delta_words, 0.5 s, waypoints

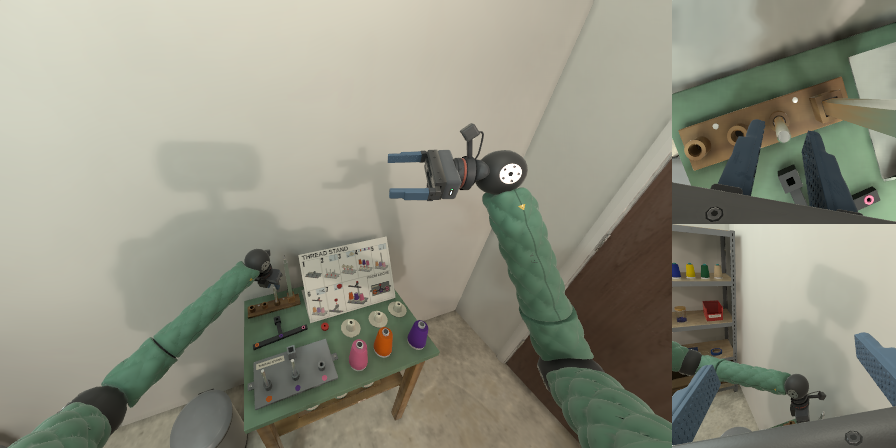R 127 173 471, -99 7 15, 12 -32 94, 110. L -272 748 674, 6 95 30, 98 0 -20, 32. Camera 885, 0 54 84, 100 0 0

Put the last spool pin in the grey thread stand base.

R right 0 L right 3 down 64 away 8 tipaway 0
